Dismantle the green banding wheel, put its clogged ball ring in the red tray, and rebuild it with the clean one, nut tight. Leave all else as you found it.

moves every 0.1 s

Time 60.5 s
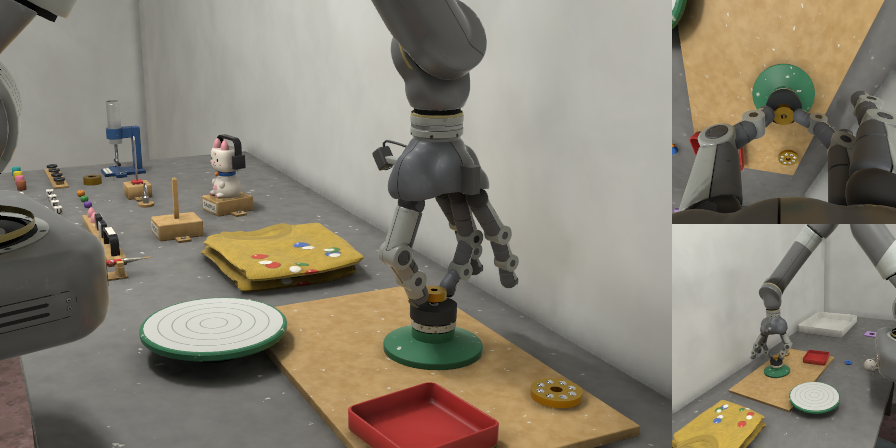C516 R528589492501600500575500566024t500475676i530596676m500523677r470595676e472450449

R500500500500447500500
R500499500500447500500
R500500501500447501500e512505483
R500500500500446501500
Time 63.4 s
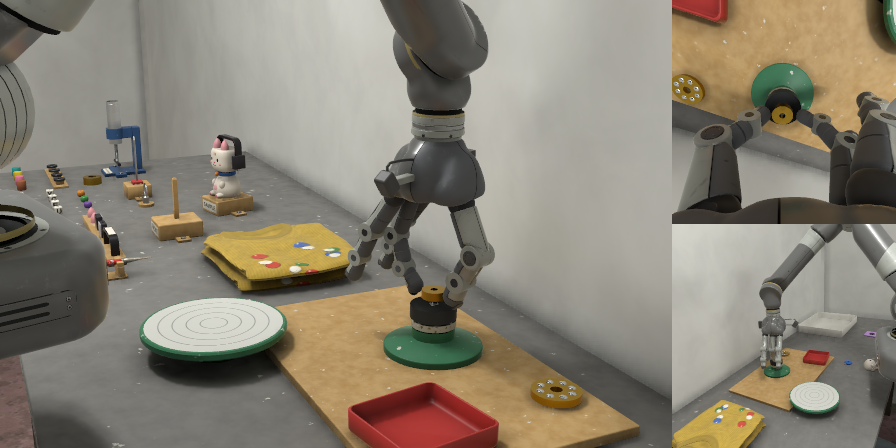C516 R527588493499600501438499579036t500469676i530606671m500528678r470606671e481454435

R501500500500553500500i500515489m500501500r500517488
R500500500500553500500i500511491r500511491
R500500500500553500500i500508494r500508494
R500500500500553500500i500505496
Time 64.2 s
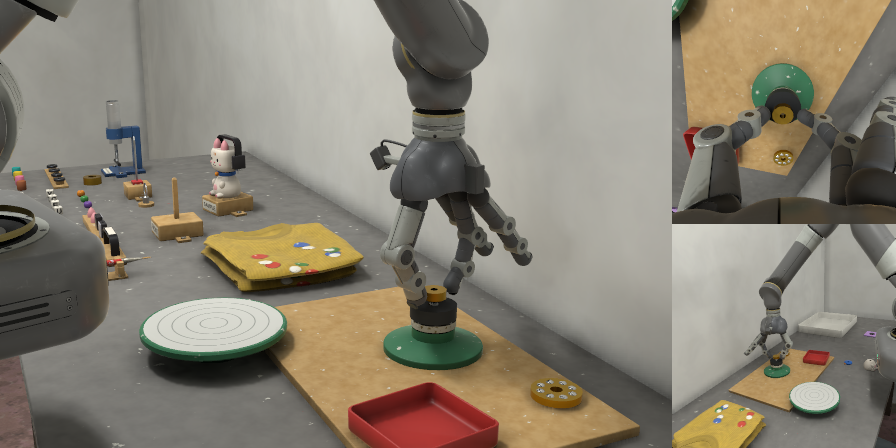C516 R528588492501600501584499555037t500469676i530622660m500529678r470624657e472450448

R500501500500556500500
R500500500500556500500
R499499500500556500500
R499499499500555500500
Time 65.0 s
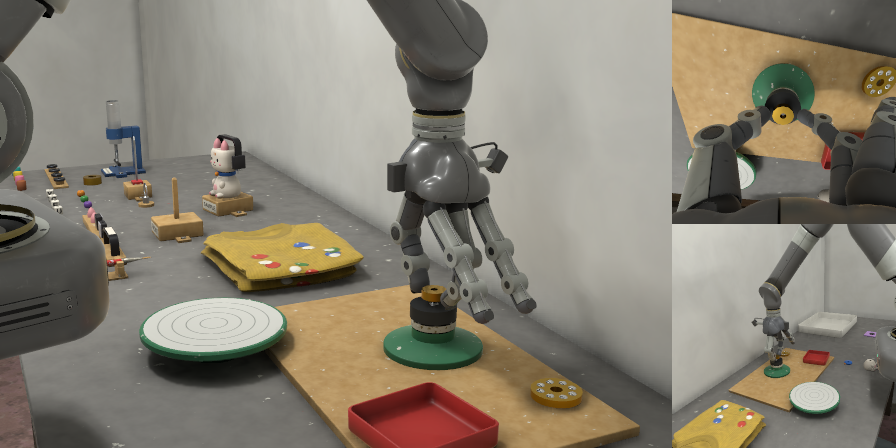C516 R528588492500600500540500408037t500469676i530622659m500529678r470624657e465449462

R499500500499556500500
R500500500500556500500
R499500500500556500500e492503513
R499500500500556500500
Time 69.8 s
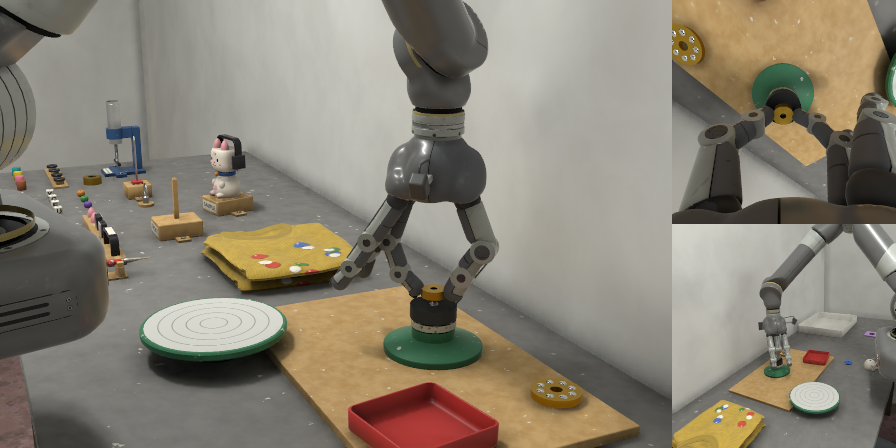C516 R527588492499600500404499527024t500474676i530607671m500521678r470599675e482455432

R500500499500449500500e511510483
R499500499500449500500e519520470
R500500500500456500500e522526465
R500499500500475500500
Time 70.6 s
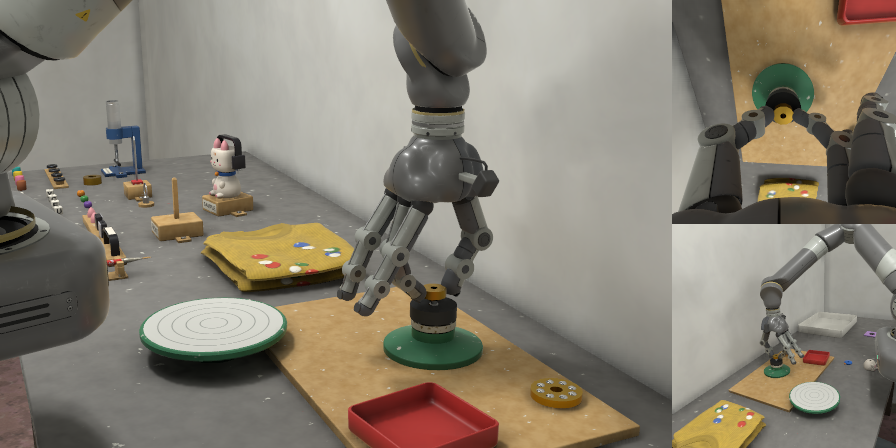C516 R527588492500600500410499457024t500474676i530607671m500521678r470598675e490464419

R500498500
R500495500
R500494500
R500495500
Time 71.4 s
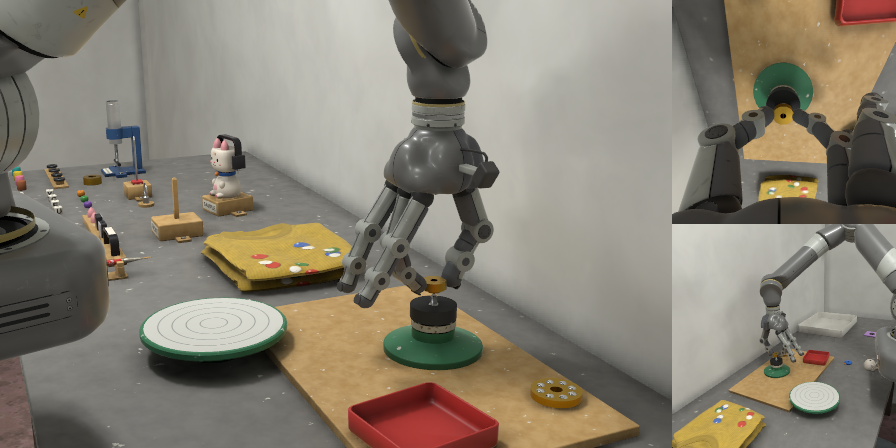C516 R528585492500600500410500457024t500474676i530607671m500521678r470598675e489463419

R500491510500504500500e501500503
R501487520500509500500
R502490533500520500500
R502497542500531500500
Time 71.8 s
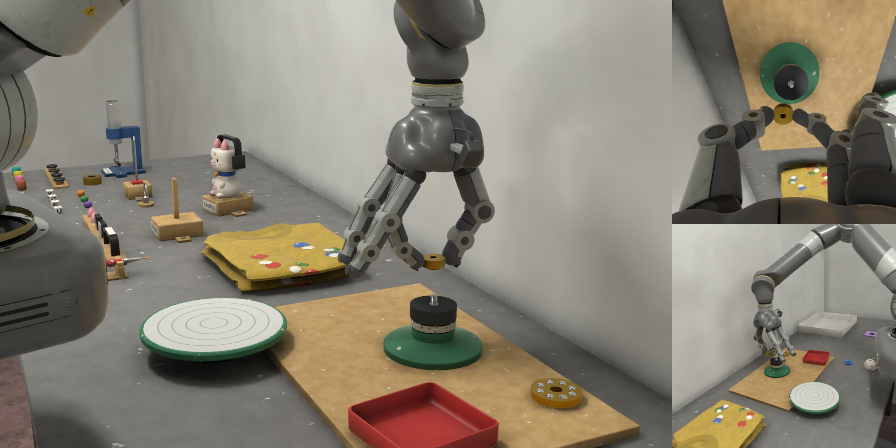C516 R528581503499600500402499480024t500474676i530607671m500521678r470598675e490463424

R502507542500536500500
R501517536500537500500
R501527523500535500500
R501535511500531499500e510517516
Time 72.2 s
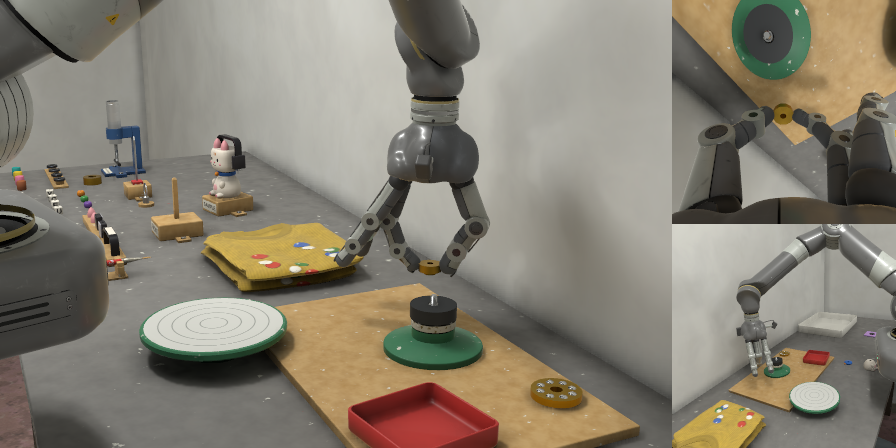C516 R529590517499600499406499534024t500474676i530607671m500521678r470598675e494468439

R500534503501524499500
R500529500501516499500
R500523499501508500500
R499518499
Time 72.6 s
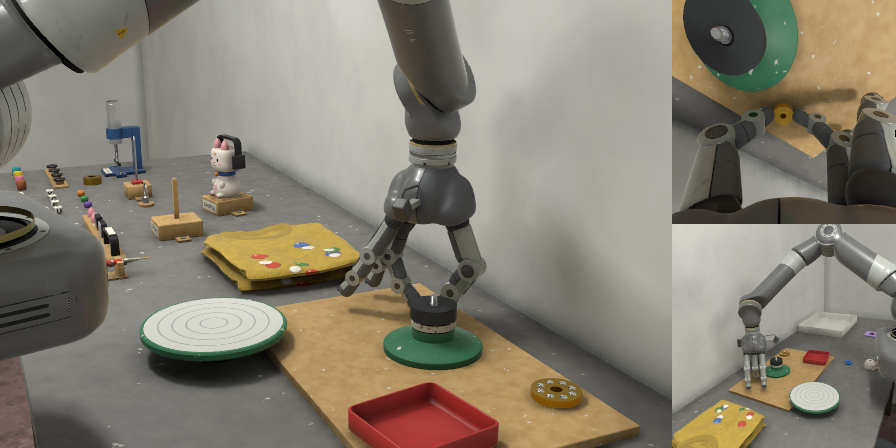C516 R529603517499600500415499553024t500474676i530607671m500521678r470598675e498475443

R500509499
hold
hold
hold
Rt500507498i500501499m500490497r500499500
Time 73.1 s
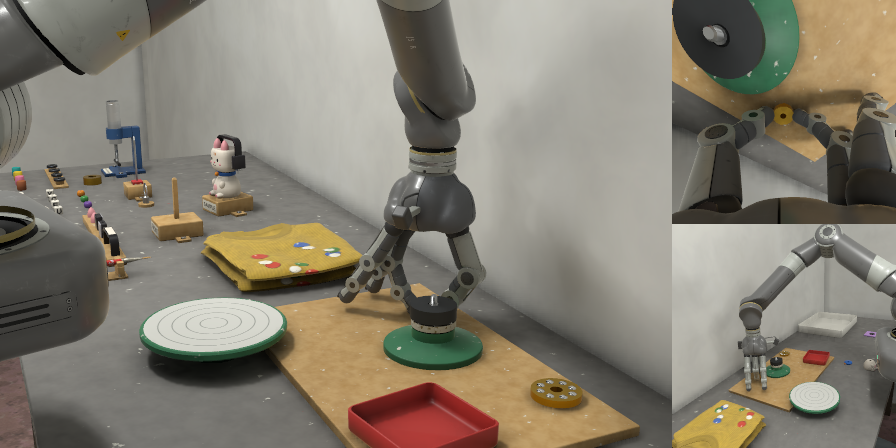C516 R529604517499600500415499552024t500474676i530607671m500521678r470598675e498476443

R500499500t500502499i500501500m500496499
R500497500t500499500m500501500r500501500
R500495500t500498500i500501499m500502500r500501500
R500490500t500497500m500503500
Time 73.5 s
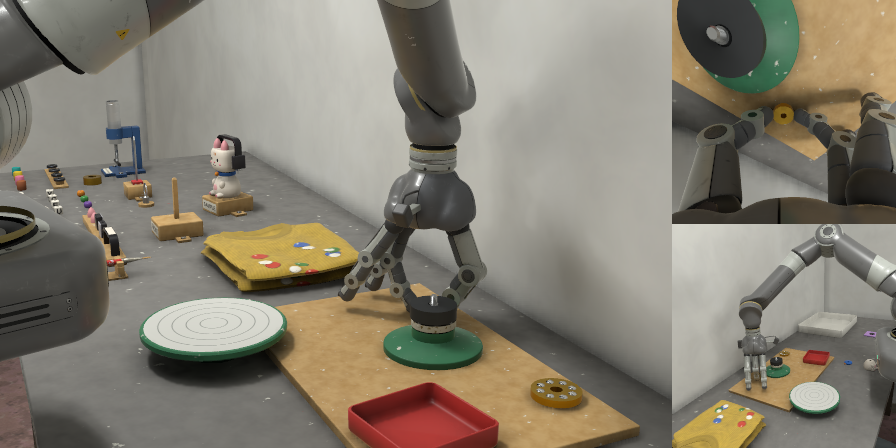C516 R529603517499600501415499552027t500473676i530606671m500524678r470599675e498475443

R500484500t500496500i500499501m500503500
R500477500t500488500i500509494m500512500r500512492
R500471498t500481500i500513491m500520500r500519488
R500467490t500481500i500513490m500520500r500520487
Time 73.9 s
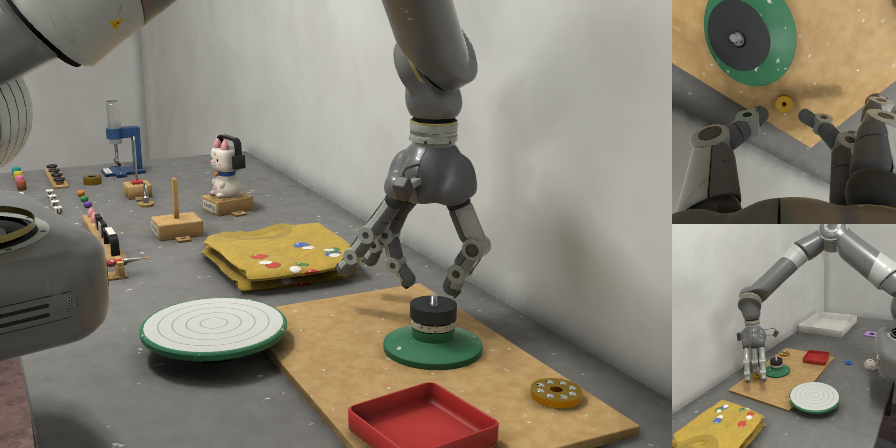C516 R529593517499600501415499552048t500463676i530613667m500534679r470608669e495470441

R499467480i500509492r500514489
R499479469i500508493r500508493
R499492463i500505496e490486473
R499499464i500506494e493491475
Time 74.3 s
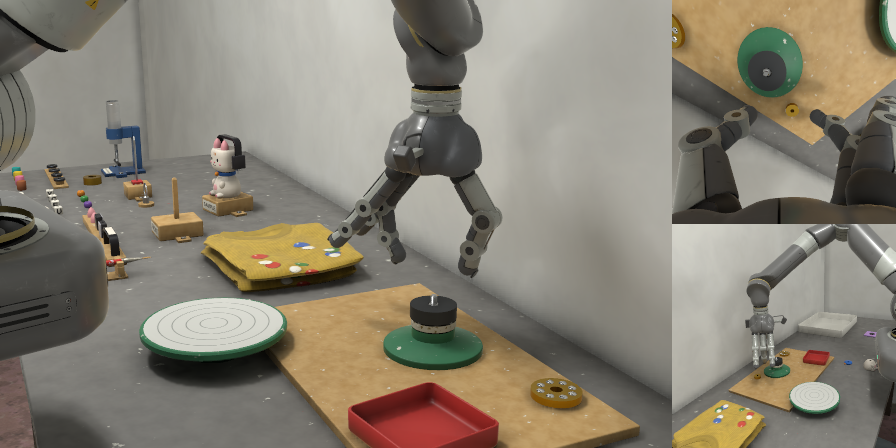C516 R528583504500600501415499552073t500451676i530620661m500547678r470619662e488461431

R499501469r500505496e493493480
R499505475i500503497e495496486
R500506482r500505496e498498490
R500504490e500499495
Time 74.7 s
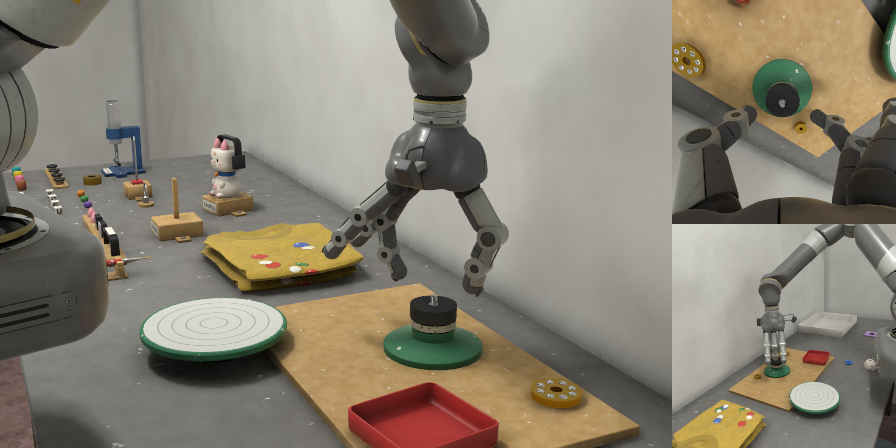C516 R528585493499600501415499552074t500450676i530625657m500547678r470624658e486459424

Rr500501499e500500499
Rr500501499
hold
R500501500t500504500m500496500
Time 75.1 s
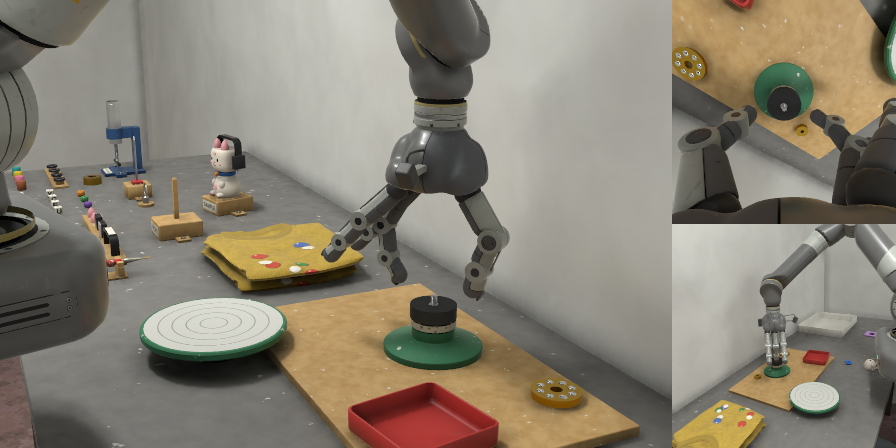C516 R528585492499600501415499552074t500450676i530625657m500547678r470623658e486459423

R499506500t500505500m500495500
R499512501t500505500
R499514501t500505500m500495500
R500514501t500505500m500495500
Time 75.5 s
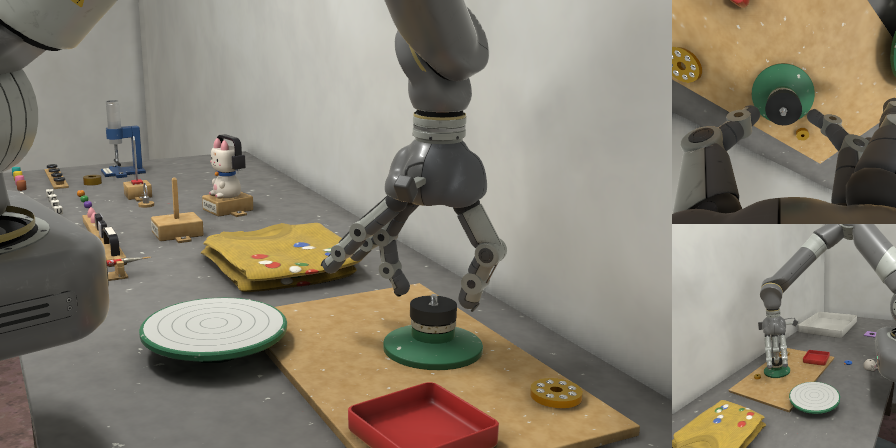C516 R528590492499600501415499552064t500455676i530625657m500542679r470623658e488461424

R500511500t500505500m500494500
R500507500t500505500m500494500
R499504500t500505500m500494500
Rt500505500m500494500
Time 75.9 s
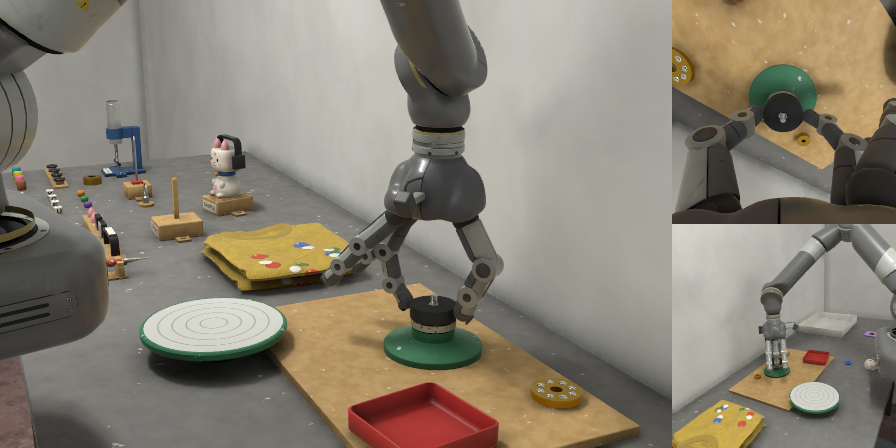C516 R527593492499600501415499552053t500460676i530625657m500536679r470623658e489463425

R500500500t500501500m500499500
Rt500504499i500498502m500493498r500500499
Rt500507498i500493506m500488496r500497503
Rt500510498i500493506m500484496r500493506
Ri500492506m500485496r500492506
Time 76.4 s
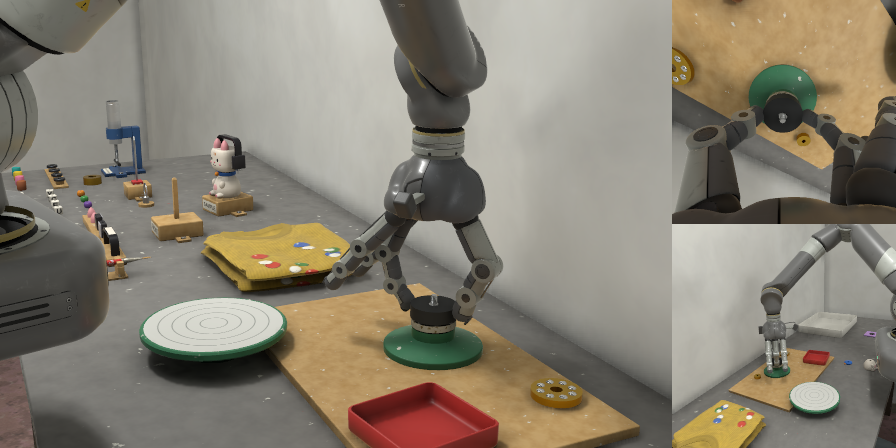C516 R527593492499600501415499552049t500461676i530620661m500534678r470619662e489463425

Rt500511498i500492506m500485496r500491506
Ri500492506r500493505
Ri500492505r500492505
R500499500i500492505r500492505
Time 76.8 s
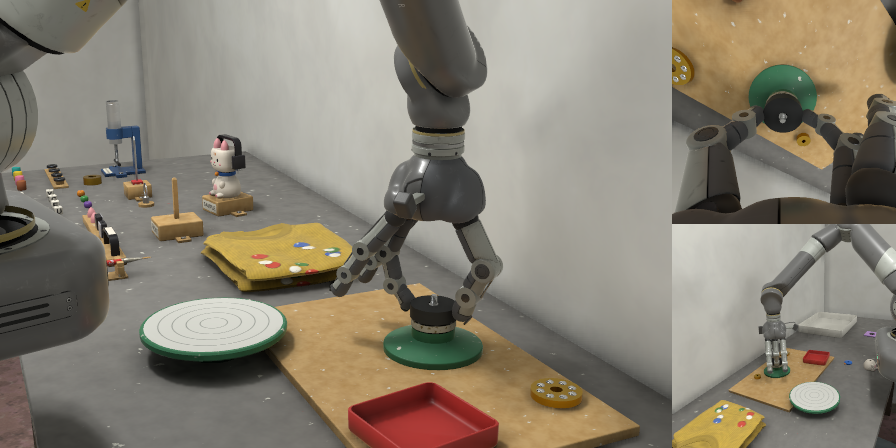C516 R527593492499600501415499552049t500462676i530610668m500534678r470609669e489463425

R500494500t500510498i500492505r500493504
R500488500i500492505r500494503
R500481500i500492505r500495503
R499478501i500494503r500495502
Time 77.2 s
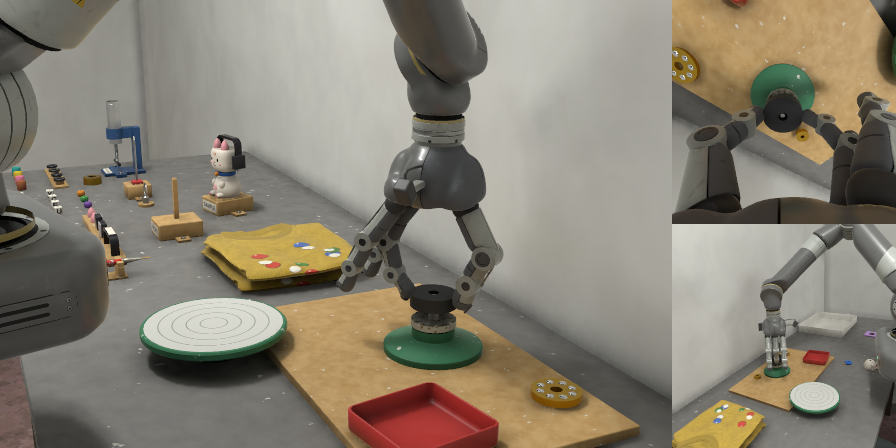C516 R528588492499600501415499552049t500462676i530601674m500534678r470601674e487460424

R494479507
R489483515
R481490525i500498501r500497501e497496512
R475496533e499499519
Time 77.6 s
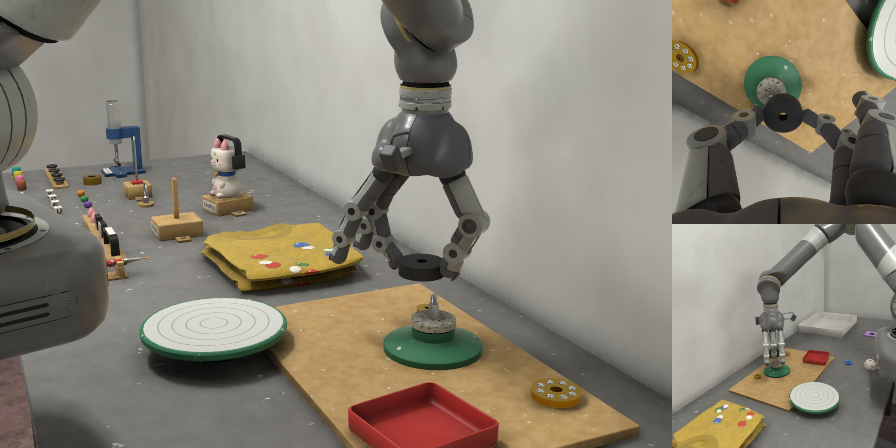C516 R523581499499600501415499552049t500462676i530597676m500534678r470597675e484457427

R471499537e500501524
R471501538e501502525
R473511535e505507526
R478522528e509512525
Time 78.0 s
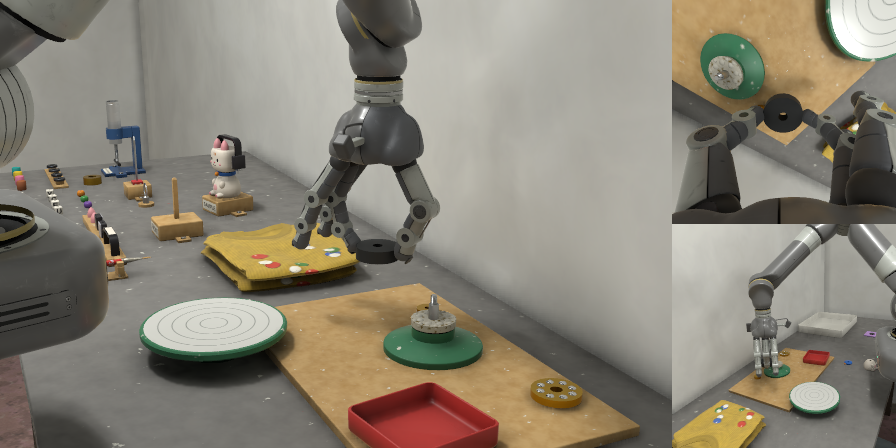C516 R510583515499600500415499552049t500462676i530596676m500534678r470595676e485458438

R487530517500500500500e511516520
R495532506e513517514
R499531501
R500527500
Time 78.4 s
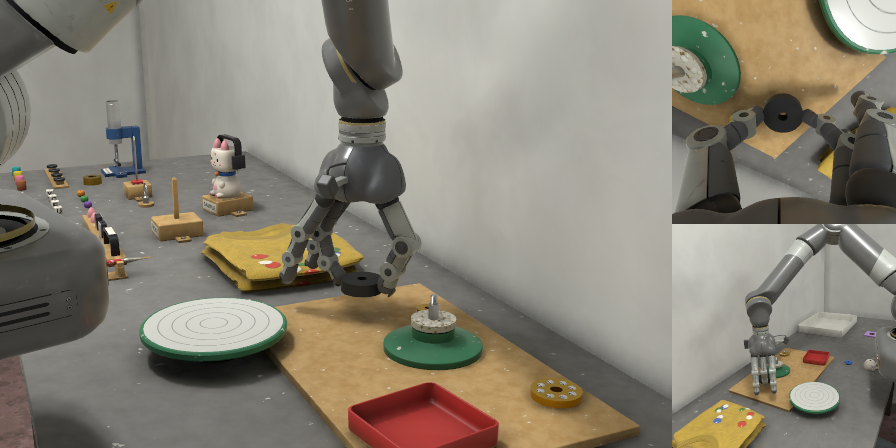C516 R507597520499600500415500553049t500462676i530596676m500534678r470595676e490465446

R500521500
R500515499
R500507499
R500502499
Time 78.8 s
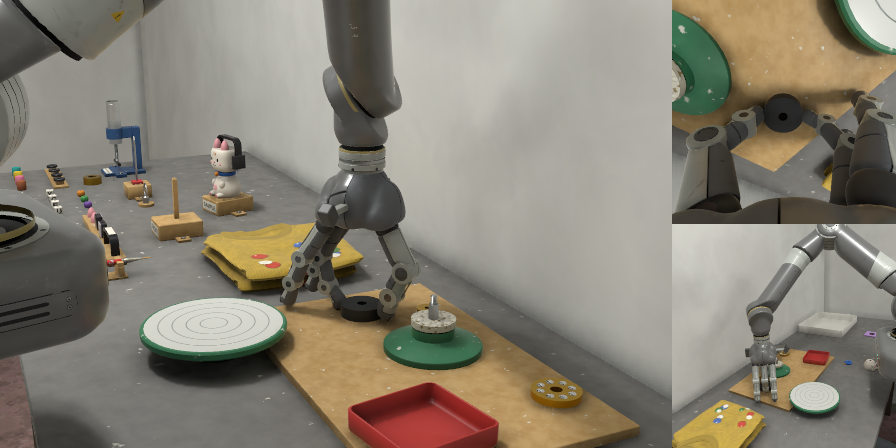C516 R507604520499600500415499552049t500462676i530596676m500534678r470595676e493469448

hold
hold
Rt500508499m500489498
R500499500t500503499m500496499
R500497500t500499500m500501500
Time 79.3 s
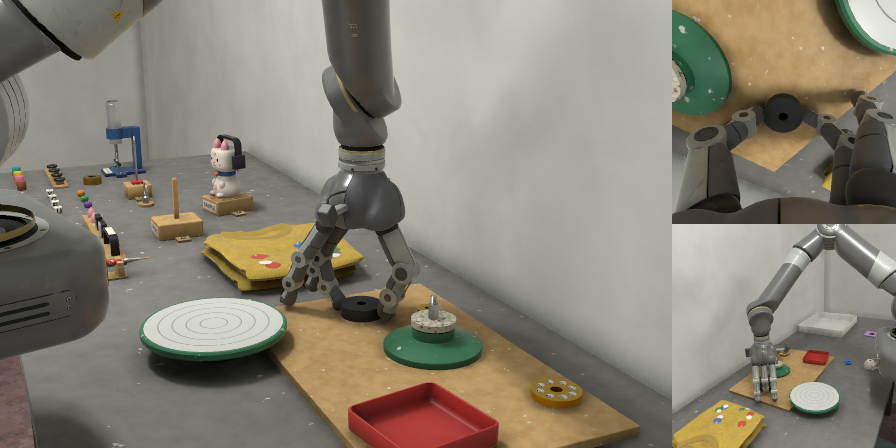C516 R507604520500600500415500552050t500461676i530596676m500535678r470595676e492469448

R500494500t500498500m500502500
R500490500t500496500m500503500
R500484500t500495500m500504500
R500477500t500490500i500514492m500511500r500514493
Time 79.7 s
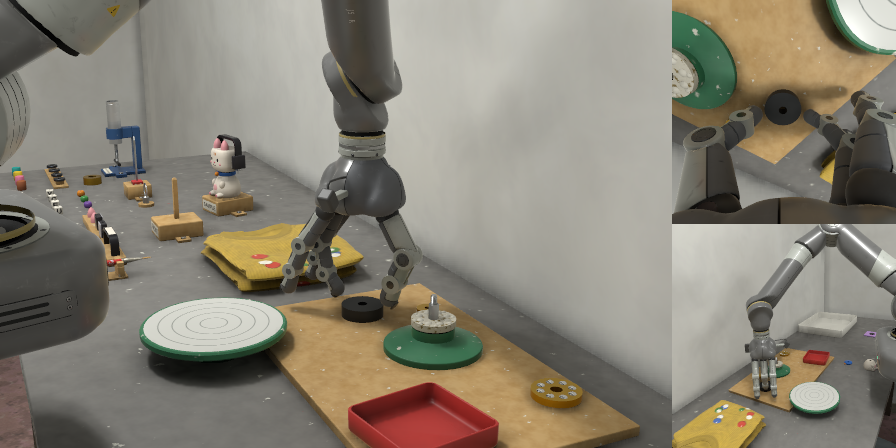C516 R507598520500600500415499552058t500457676i530596676m500538678r470595676e491466446

R501471499500501500500t500492500i500517490r500520489
R506467492500507500500i500516490r500520488
R512468484500514500500i500516489r500515489
R520479474500521500500t500499500i500513490r500511491e490487478
